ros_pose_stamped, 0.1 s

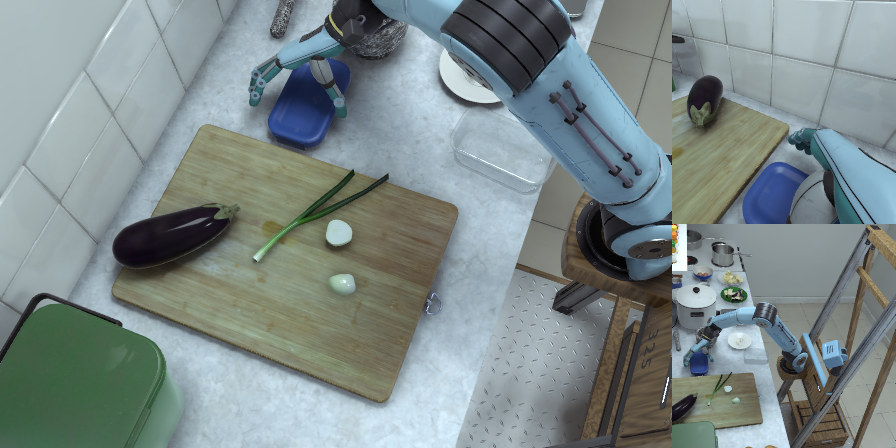R 779 -67 55, -6 53 -85, 98 20 6, 96, tips 15 -23 117, 21 116 117, 4 117 119, -12 118 115, -28 115 95. Camera 408 496 1059, 21 -36 -91, -92 -38 -7
pose: {position: {x: 0.7791, y: -0.0673, z: 0.0550}, orientation: {x: -0.600, y: -0.751, z: -0.194, w: 0.196}}
gripper: {position: 0.0960}
thumb: {thumb_x: 0.0149, thumb_y: -0.0231, thumb_z: 0.1171}
index: {index_x: 0.0212, index_y: 0.1164, index_z: 0.1173}
middle: {middle_x: 0.0042, middle_y: 0.1174, middle_z: 0.1186}
ring: {ring_x: -0.0122, ring_y: 0.1179, ring_z: 0.1150}
little: {little_x: -0.0278, little_y: 0.1147, little_z: 0.0945}

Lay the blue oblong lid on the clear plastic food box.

pose: {position: {x: 0.7778, y: -0.0686, z: 0.0472}, orientation: {x: -0.600, y: -0.751, z: -0.194, w: 0.196}}
thumb: {thumb_x: 0.0149, thumb_y: -0.0236, thumb_z: 0.1167}
middle: {middle_x: 0.0041, middle_y: 0.1176, middle_z: 0.1184}
ring: {ring_x: -0.0123, ring_y: 0.1179, ring_z: 0.1152}
little: {little_x: -0.0277, little_y: 0.1147, little_z: 0.0947}
